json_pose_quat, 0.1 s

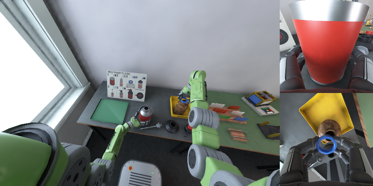R 649 -286 211, 1 0 -100, -50 -87 0, 35, tips 20 -25 146, 18 26 146, -18 26 146, -18 -26 146. L 526 29 57, 71 -69 -13, -70 -71 0, 103, tips 18 60 148, 18 -59 147, -18 -59 147, -18 60 147. Base. Camera 111 11 852, 65 11 -75, 16 -99 0
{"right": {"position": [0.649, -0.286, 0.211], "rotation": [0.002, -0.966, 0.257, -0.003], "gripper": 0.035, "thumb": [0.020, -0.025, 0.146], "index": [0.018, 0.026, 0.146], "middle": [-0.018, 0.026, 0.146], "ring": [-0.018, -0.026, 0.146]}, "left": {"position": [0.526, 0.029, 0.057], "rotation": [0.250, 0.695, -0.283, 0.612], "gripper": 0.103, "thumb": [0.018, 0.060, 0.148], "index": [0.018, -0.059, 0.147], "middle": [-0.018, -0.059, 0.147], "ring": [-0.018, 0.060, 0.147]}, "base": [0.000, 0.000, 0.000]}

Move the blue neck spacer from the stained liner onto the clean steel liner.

{"right": {"position": [0.632, -0.241, 0.220], "rotation": [0.002, -0.966, 0.257, -0.001], "gripper": 0.020, "thumb": [0.018, 0.002, 0.135], "index": [0.018, -0.012, 0.128], "middle": [-0.018, -0.013, 0.127], "ring": [-0.018, 0.012, 0.127]}, "left": {"rotation": [0.251, 0.695, -0.283, 0.612], "gripper": 0.088, "thumb": [0.018, 0.021, 0.146], "index": [0.018, 0.003, 0.134], "middle": [-0.019, 0.002, 0.135], "ring": [-0.018, -0.001, 0.136]}}
